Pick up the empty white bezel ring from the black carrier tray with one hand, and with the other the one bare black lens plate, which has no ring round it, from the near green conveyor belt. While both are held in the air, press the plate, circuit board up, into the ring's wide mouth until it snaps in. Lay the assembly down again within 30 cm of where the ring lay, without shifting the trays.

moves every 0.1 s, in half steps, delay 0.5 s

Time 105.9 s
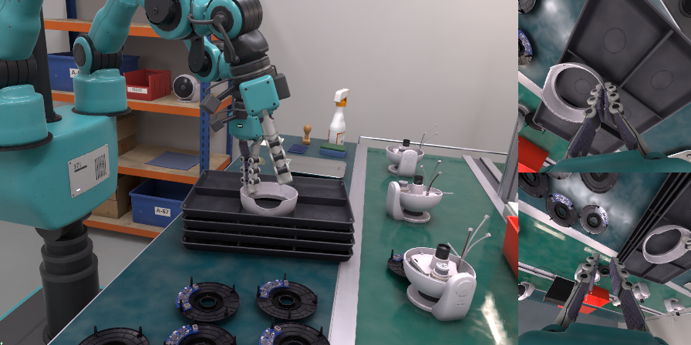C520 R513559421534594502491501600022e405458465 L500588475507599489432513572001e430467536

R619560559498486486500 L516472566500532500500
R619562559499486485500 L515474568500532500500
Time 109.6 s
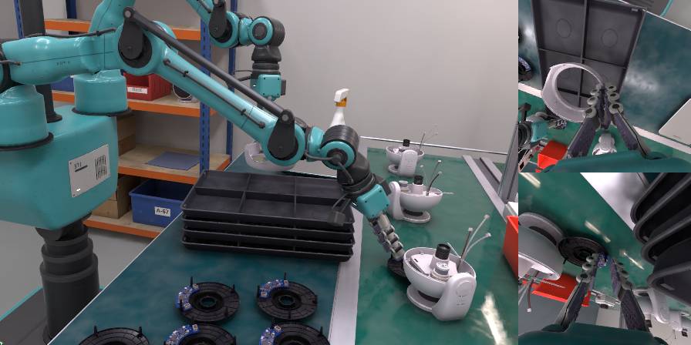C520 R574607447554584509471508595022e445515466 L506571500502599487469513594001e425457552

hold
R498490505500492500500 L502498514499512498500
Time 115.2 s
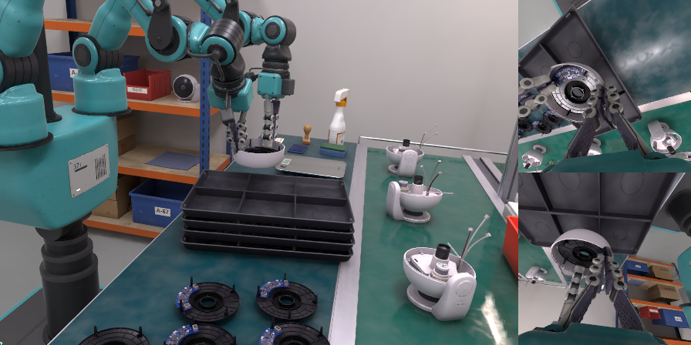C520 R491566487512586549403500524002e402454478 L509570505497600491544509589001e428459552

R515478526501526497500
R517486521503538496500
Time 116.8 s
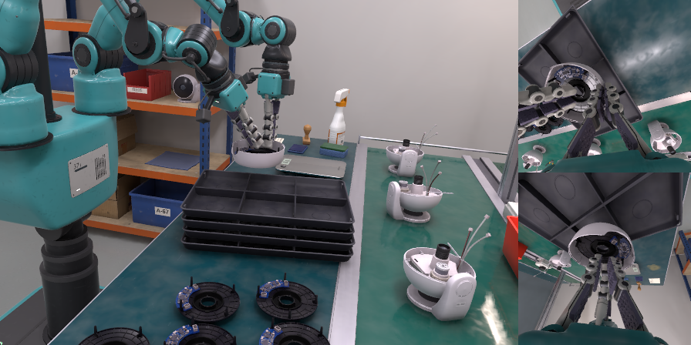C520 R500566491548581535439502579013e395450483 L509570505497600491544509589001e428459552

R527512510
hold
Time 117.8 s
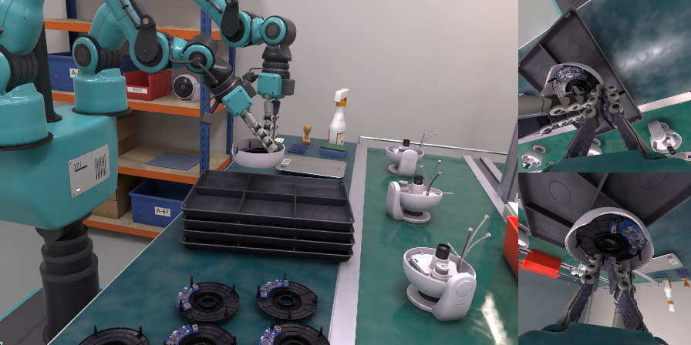C520 R509569493560578517471501596013e398451487 L509570505497600491544509589001e428459552

R516506506
R511502504
R505500502500502500500
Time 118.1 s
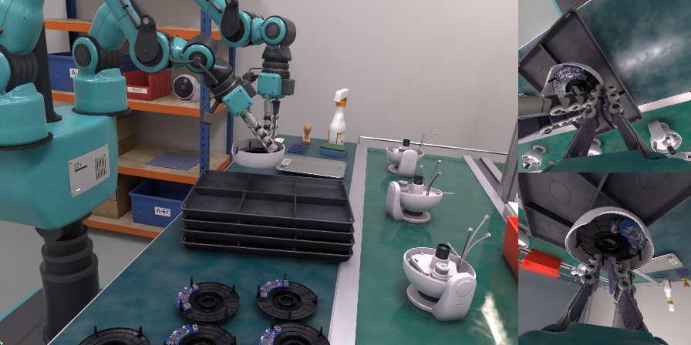C520 R509569493560578518471501596013e398451487 L509570505497600491544509589001e428459552

hold
R500498500500502500487
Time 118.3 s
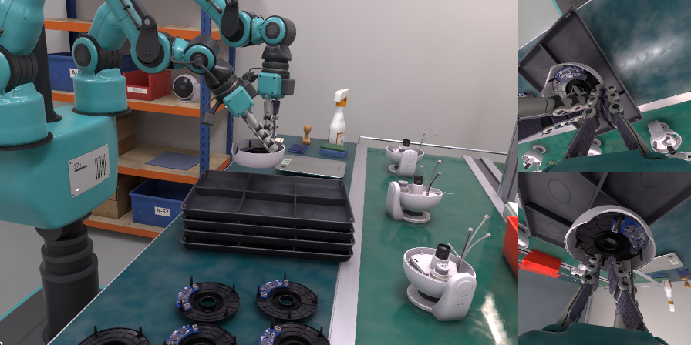C520 R510569493560578518472500596013e399451487 L509570505497600491544509589001e428459552

hold
hold
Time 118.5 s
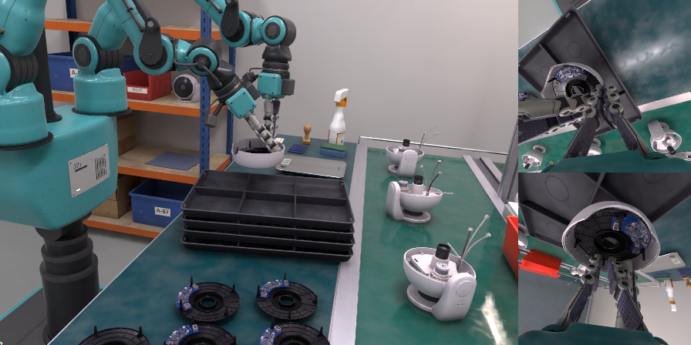C520 R511570494560578518472500596013e401452487 L510570505497600491544509589001e428459552

hold
hold
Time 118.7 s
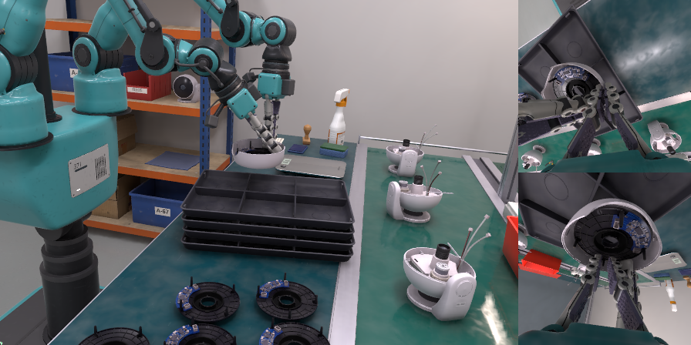C520 R512570494560578517472500596013e401452487 L510570505497600491544509589001e429459552

hold
R498498501
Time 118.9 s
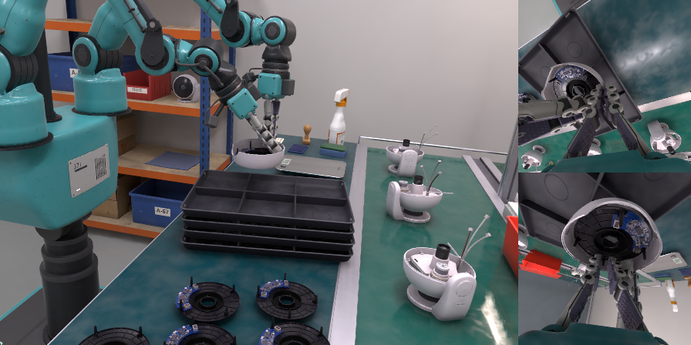C520 R512570494560578517473500596013e401452487 L509570505497600491544509589001e429459552

R498504501
R498512501
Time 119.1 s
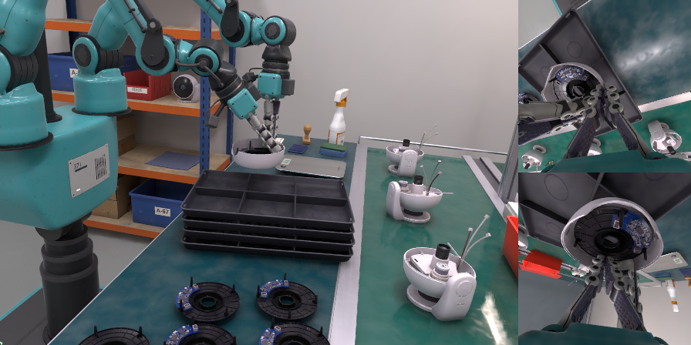C520 R512570494560578517473500596003e401452487 L509570505497600491544509589001e428459552

R498520501
R498524501
R498520501
R498516501 L498488501496502500500
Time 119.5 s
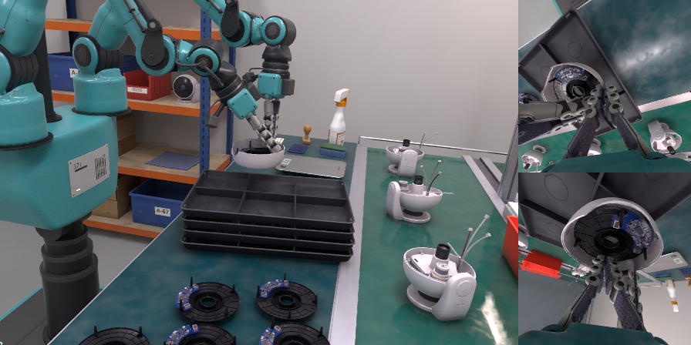C520 R512570494560578517473500596002e401452487 L509570505497600491544509589001e428459552

hold
R500508500 L498484501
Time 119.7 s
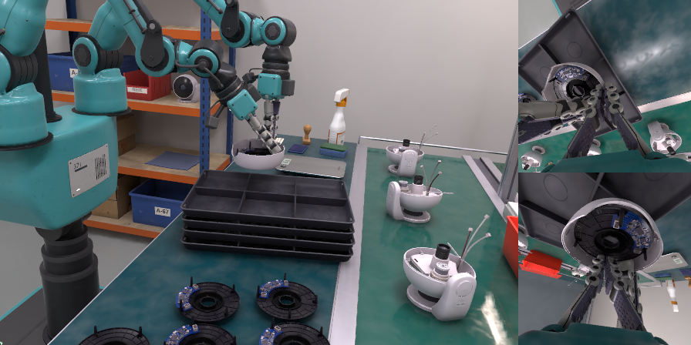C520 R512571494560578517473500596002e402453487 L509571505497600492544509589001e429459552

R500498500
R500488500497498499500
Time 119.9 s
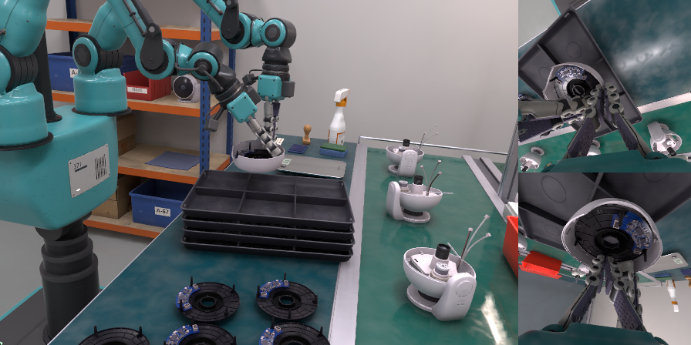C520 R512572494560578518473499596002e403453487 L510571505497600492544508589002e429460552

R498480501
R499476503
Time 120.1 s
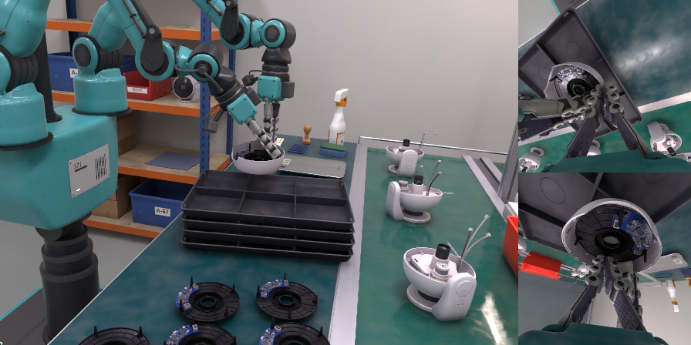C520 R512573494560578518473498596002e403454486 L509572505497600492544508589002e429460551

R499480503
hold
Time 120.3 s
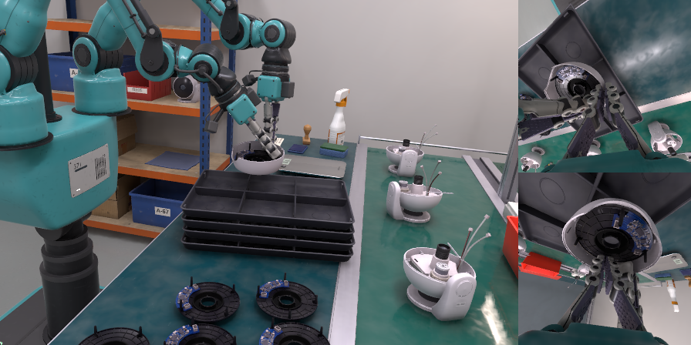C520 R512573494560578518473498596002e404454486 L510572505497600492544508589002e429460552

hold
R498492501
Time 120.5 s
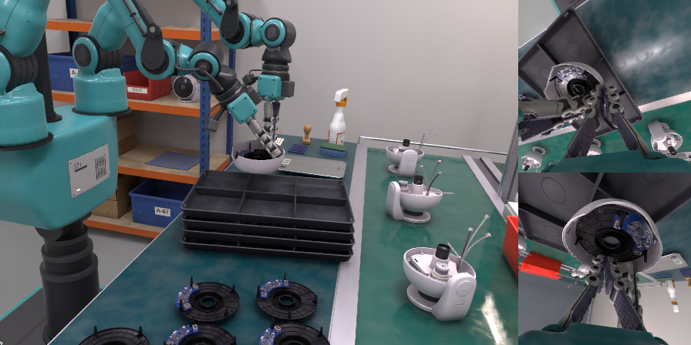C520 R512572494560578518473499596002e403453486 L510571505498600491545509589002e429459552

hold
hold
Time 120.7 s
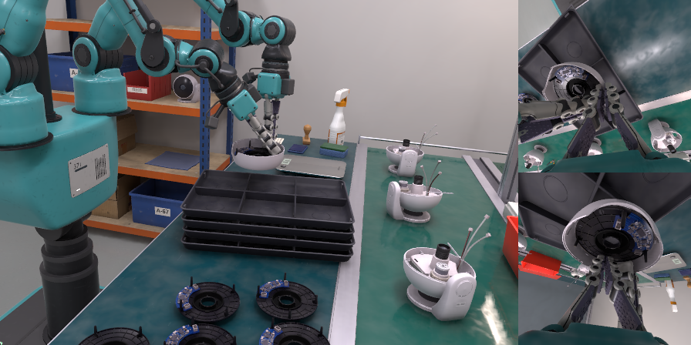C520 R511571494559579518472499596002e402453487 L510570505498600491545509589001e428459552

R498496501499500498510
R497494499499500498508
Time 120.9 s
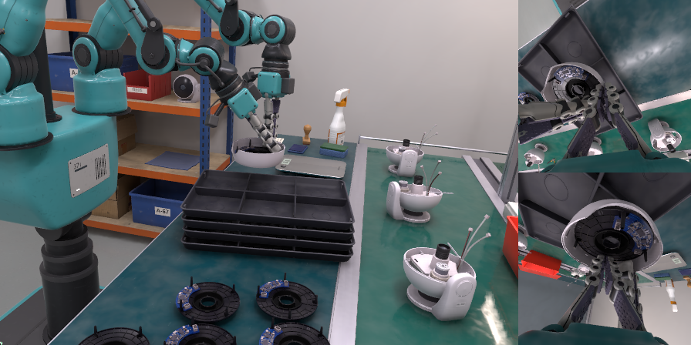C520 R512570494559578517472500596002e401452487 L510570505498599490545510589001e428459553

R488472497
R478446491 L498500496
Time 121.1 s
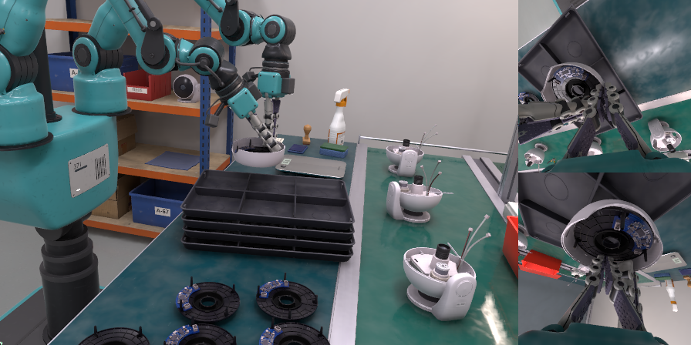C520 R512570494560578517472500596002e401452487 L510570505498599490545510589001e428459553

R463422473 L504506471497500499500
R451412452 L511512439
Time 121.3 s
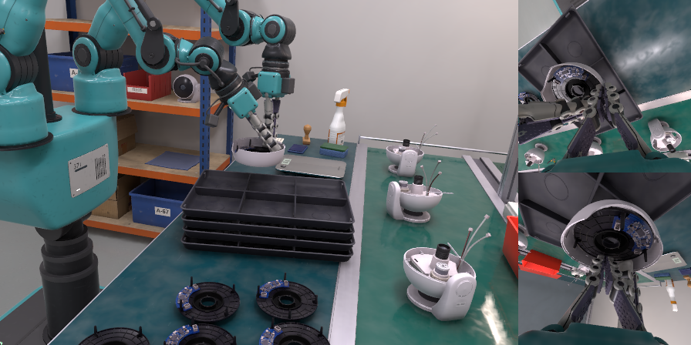C520 R512570494560578517472500596002e401452487 L510570505498599490545510589001e428459553

R444420423 L522522401494500496500
R440432398 L529530378492500497500
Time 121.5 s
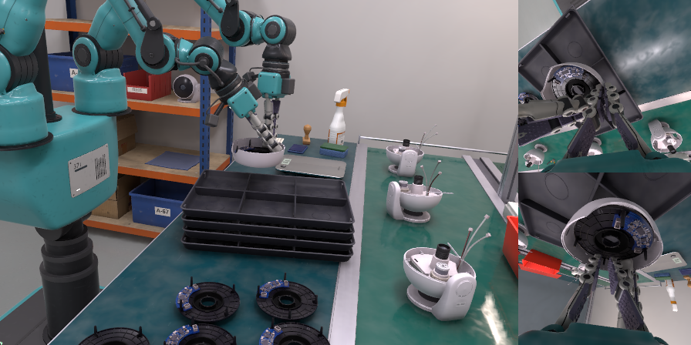C520 R512569494560578517472500596016e401452487 L510570505497599490545510589001e428459552

R440442382 L530540371489500496500
R437446377 L528548381489500496500
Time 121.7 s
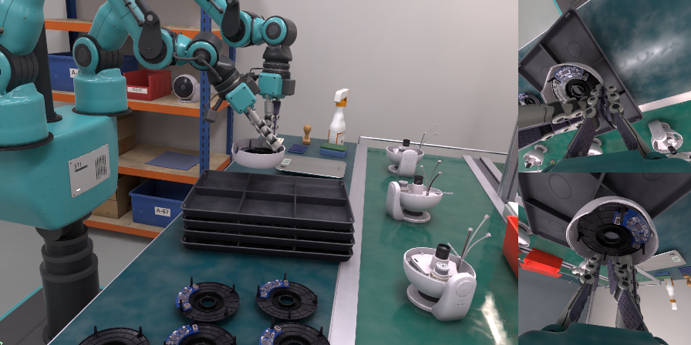C520 R510566493560578517472500596014e398451487 L510570505497599490545510589001e429459552

R437446377 L519558414
R438448379 L509562449
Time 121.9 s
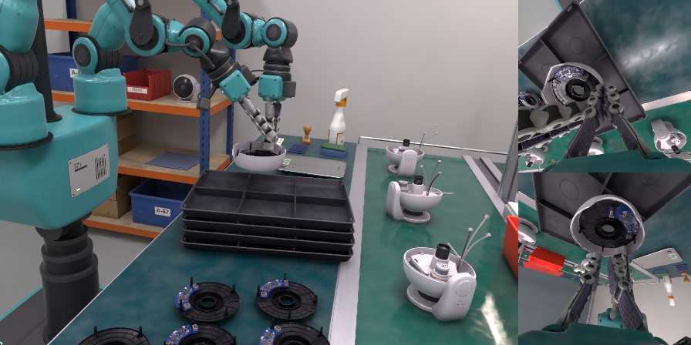C520 R506559490560578517472500596014e391448486 L511571500497599490545511589001e430460551

R442450386 L501554479
R447456397500500500500 L500540496
